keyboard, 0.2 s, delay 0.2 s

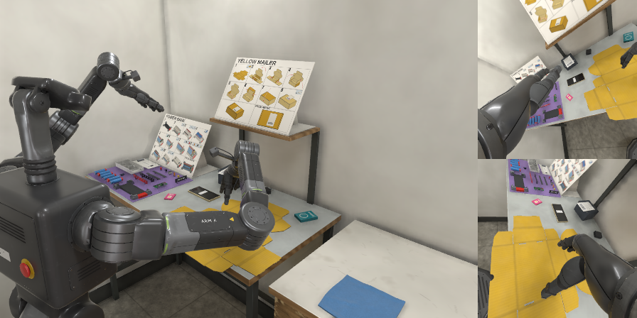R -51 552 1128, -24 96 -14, -15 10 98, 96, tips 15 -12 123, 21 106 124, 4 106 125, -13 107 122, -28 104 102. L -351 292 1222, 0 100 0, -53 0 -85, 33, tips 63 -99 77, 26 -142 98, 4 -151 105, -17 -141 101, -39 -121 88. Base. Camera 720, 0 34 94, 100 0 0

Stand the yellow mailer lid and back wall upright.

L> x33 thumb -17 28 5 index -2 56 8 middle 1 68 -29 ring 5 73 -18 little 11 59 0
